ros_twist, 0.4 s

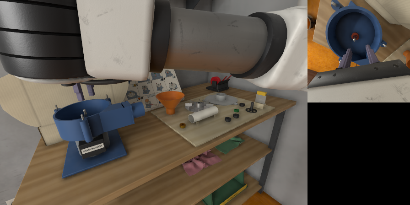R 715 329 229, 0 0 -100, 72 -70 0, 42. Base. Camera 186 326 362, 84 -40 -36, -46 -88 -9

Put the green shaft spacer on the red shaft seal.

twist: {linear: {x: -0.039, y: -0.217, z: 0.010}, angular: {x: 0.01, y: -0.01, z: 0.02}}
gripper: {position: 0.042}
cmd_vel: {linear: {x: 0.000, y: 0.000}, angular: {z: 0.000}}
